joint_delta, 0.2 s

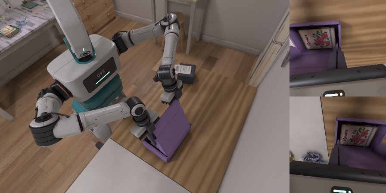R joints 121 20 -116 96 -78 68 74, 522 -72 933, 29 1 -96, 6 100 3, 2. L joints 115 33 -109 101 -85 75 71, 522 132 934, 29 -1 -96, -8 100 -3, 2. Torso joints 281. Base. Camera 739 -297 1728, -43 41 -81, 78 62 -10

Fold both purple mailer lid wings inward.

R528510462619379441625501 L516523465619379455612501 B500500500
